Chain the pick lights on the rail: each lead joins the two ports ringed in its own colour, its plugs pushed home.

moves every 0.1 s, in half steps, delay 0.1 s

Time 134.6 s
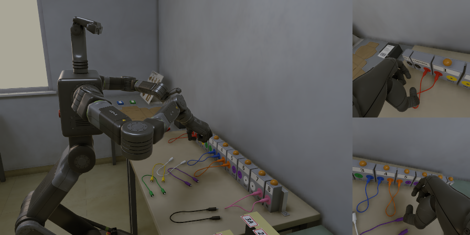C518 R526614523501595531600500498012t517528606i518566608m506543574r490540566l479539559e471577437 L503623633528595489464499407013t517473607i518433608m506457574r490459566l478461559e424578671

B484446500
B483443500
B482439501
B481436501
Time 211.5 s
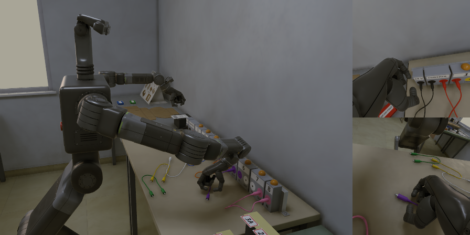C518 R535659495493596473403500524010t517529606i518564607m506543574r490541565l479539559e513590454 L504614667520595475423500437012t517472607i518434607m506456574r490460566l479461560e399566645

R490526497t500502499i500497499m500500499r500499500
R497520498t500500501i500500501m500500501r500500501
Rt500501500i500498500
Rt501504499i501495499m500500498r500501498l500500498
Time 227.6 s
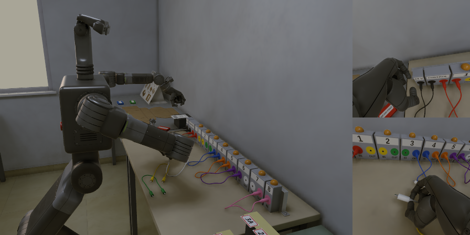C518 R492651571504588547600500492000t518536606i520553607m506545563r490542556l478541551e504602482 L504614667520595475422500437012t517472607i518434607m506456574r490460566l479461560e399566645

R493368442t501506497i501494497e532444475
R494370440t501507497i501493497e528444477
R492370439t501508496i501492496e528432480
R492372439t501509496i501491495e532396482
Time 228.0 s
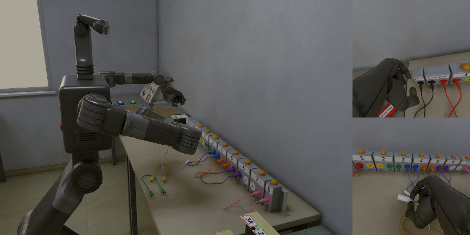C518 R491627561504588547600500492000t517536606i520553608m506545563r490543556l478541551e510591477 L504614667520595475422500437012t517472607i518434607m506456574r490460566l479461560e399566645

R492368439e531350479
R494370440e520320470
R492370439t502510495e509340458
R502374445e500382449
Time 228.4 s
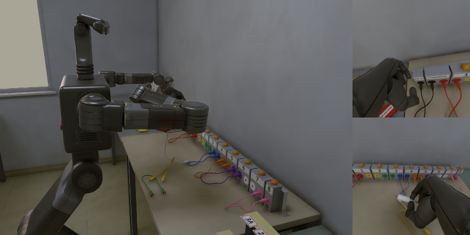C518 R490602550504588547600500492000t517537606i519553608m506545563r490543556l478541551e516566472 L504614667520595475422500437012t517472607i518434607m506456574r490460566l479461560e399566645

R524382461e496426444
R555412491e496458453
R587462526499502502500t501508496i501492496r500500499e501490468
R602518540500510504500t501507497i501493496
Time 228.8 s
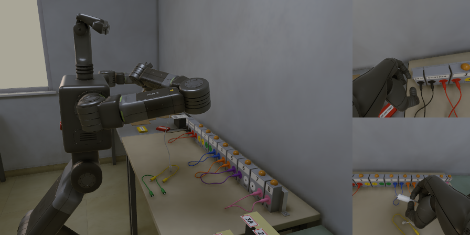C518 R494580543504588547600500492000t517537606i519553608m506545563r490543556l478541551e516548461 L504614667520595475422500437012t517472607i518434607m506456574r490460566l479461560e399566645

R597556521500526507500t501506497i501494497
R573578479502540513500t501507497i501493496
R540590433503546514500t501508496i501492495
R518594404505548515500i501493496
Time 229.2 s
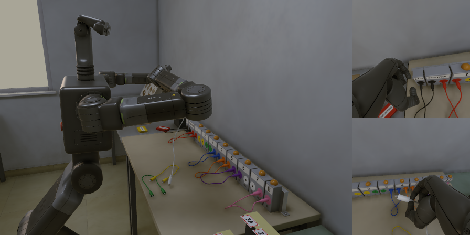C518 R512588547506589545597505478000t517537606i519553608m506545563r490543556l478541551e517555459 L504614668520595475423500437012t517472607i518434607m506456574r490460566l479461560e399567645

R513594393505550515500t501505498i501496498e498558433
R522592394505550515500i501495498e491556429
R533592398505550515500t501506497i501494497e485554424
R541594404507550516500t501505498i501495497e479556422
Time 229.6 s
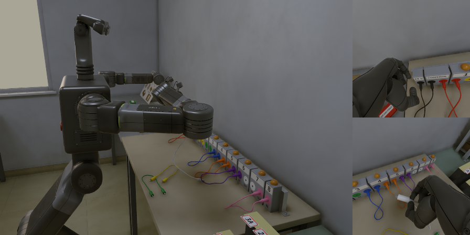C518 R517606528512588546584516448000t517536606i519553608m506545563r490543556l478541551e517567446 L504614667520595475422500437012t517472607i518434607m506456574r490460566l479461560e399566645

R552592410510550515500e474550424
R560592415511550513500e471546427
R568592422511548513500r500500501e470542438
R577590434510544511500t501506497i501494497e476534455
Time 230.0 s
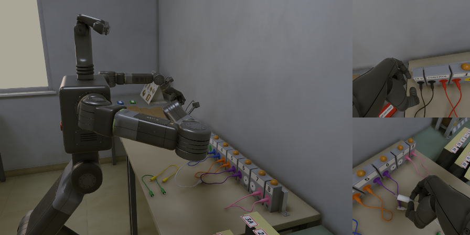C518 R527625510518587546560527425000t517536607i519553608m506545563r490543556l478541551e512577431 L504614667520595475422500437012t517472607i518434607m506456574r490460566l479461560e399566645

R588592446509540508500t501507496i501493496
R590588463509532505500t501508496r500501499
R585578483507522504500t502509496i502492495
R572564501504514500500t502510495i502491494
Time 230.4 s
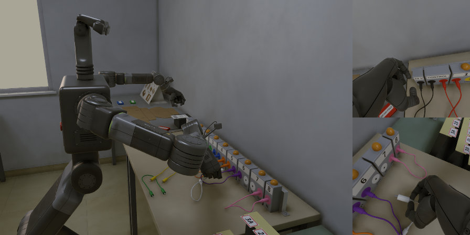C518 R543643500525585546536535414000t517537606i519553608m506545563r490543556l478541551e508584425 L504614667520595475423500437012t517472607i518434607m506456574r490460566l479461560e399566645

R554546511503506499500
R532528512
R515510507
Rt501508496i500492495
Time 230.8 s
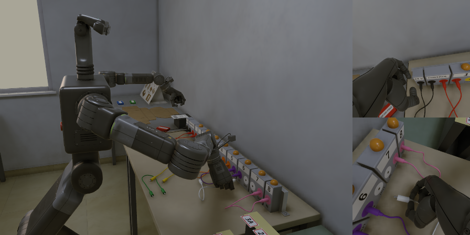C518 R555654501527585546530538412000t517537606i520553608m506545563r490543556l478541551e508589430 L504614668520595475423500437012t517472607i518434607m506456574r490460566l479461560e399566645

Rt501505498i500494497
R498498499t501504498i501495498
hold
Rr499500500
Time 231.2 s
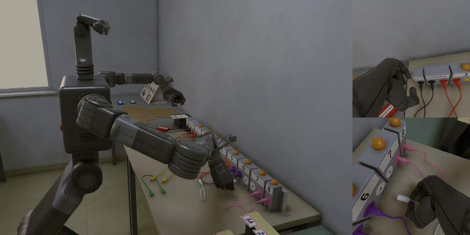C518 R556654501527585546531538413000t517536606i519553608m506545563r490543556l478541551e509589430 L504614667520595475422500437012t517472607i518434607m506456574r490460566l479461560e399566645

hold
R498498499
hold
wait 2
R515498502497512505500
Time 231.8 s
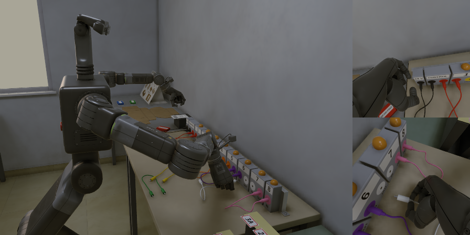C518 R556654502527585546531538413000t517536606i519553608m506545563r489543556l478541551e509589430 L504614667520595475422500437012t517472607i518434607m506456574r490460566l479461560e399566645

R530496504497522510500
R536496510498518508500e517492545
R533498508500508504500
R526498506
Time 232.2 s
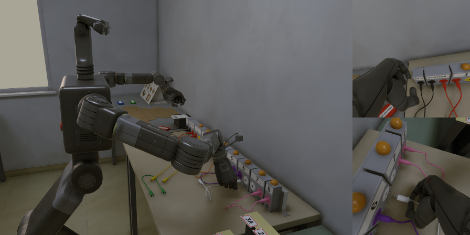C518 R561654503528587541520537409000t517536606i519553608m506545563r489543556l478541551e511589436 L504614668520595475423500437012t517472607i518434607m506456574r490460566l479461560e399566645

R519496504
R513496501
R512496503
R512498503
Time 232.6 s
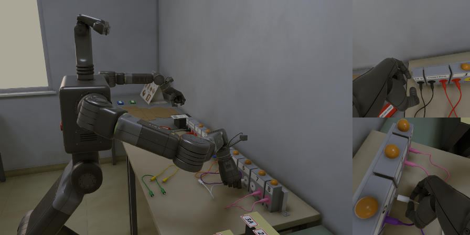C518 R565654504527587542519537409000t517536606i519553608m506545563r489543556l478541551e512588439 L504614667520595475422500437012t517472607i518434607m506456574r490460566l479461560e399566645

R514498504
R517496503t501506498i501495497
R521494503t502507497i501494496
R523492504t503508497i502493496
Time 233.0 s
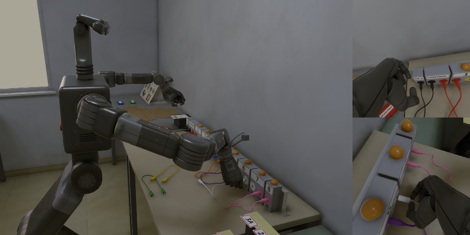C518 R566654505527587541519537409000t515537606i519553608m506545563r489543556l478541551e512588441 L504614667520595475422500437012t517472607i518434607m506456574r490460566l479461560e399566645

R523492504t504508496i502491495
R522492506t505508496
Rt505509496i501489494
Ri500489494
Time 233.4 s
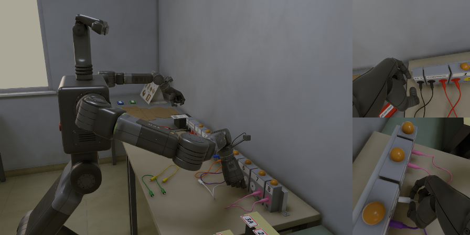C518 R568654504527587541519537409000t514538605i521554608m506545563r489543556l478541551e512588442 L504614667520595475422500437012t517472607i518434607m506456574r490460566l479461560e399566645

hold
hold
R515492509t506513493i503485491
R516492512t507518489i504482487
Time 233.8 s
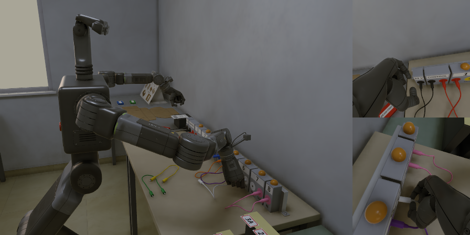C518 R568654505527587541519537409000t513538605i519554608m506545563r489543556l478541551e512588442 L504614667520595475422500437012t517472607i518434607m506456574r490460566l479461560e399566645

R517492515i504481487
R519492516
R519492516
R520490517
